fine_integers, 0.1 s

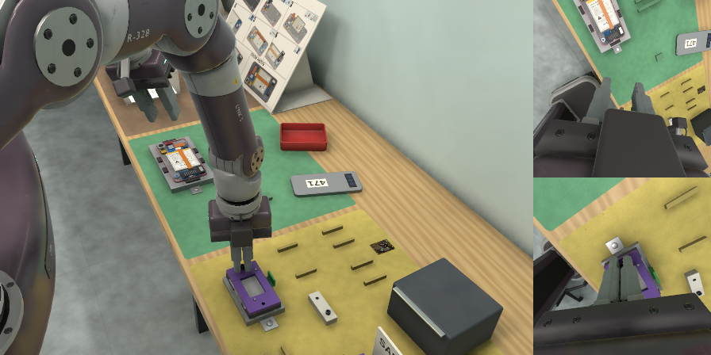R 409 57 45, 1 1 -100, 95 -33 1, 6. L 362 295 222, 30 11 -95, 79 -58 19, 33. Base. Camera 185 -504 674, 35 72 -60, 90 -43 0
40897,5742,4481,25562,18217,228,631,36240,29483,22225,27100,14143,4982,3293,0,0,0

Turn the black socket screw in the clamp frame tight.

40948,5745,4493,28582,13019,325,29,36237,29454,22231,27098,14142,4990,3293,-3,2,0
